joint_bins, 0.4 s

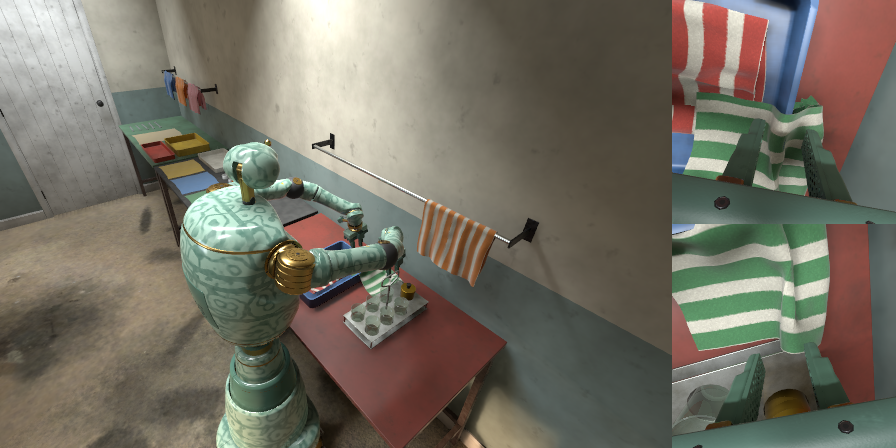R joints 83 12 -108 52 -114 71 -66, 605 -126 98, 17 -1 -99, 99 1 17, 37. L joints 87 8 -119 50 -101 66 -63, 605 111 97, 16 1 -99, 99 0 16, 35. Torso joints 401. Base. Camera -306 -842 1084, 53 65 -55, 78 -62 2

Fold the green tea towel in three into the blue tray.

124 125 128 121 129 125 126 86 125 126 128 123 129 127 126 81 128 128 128 128
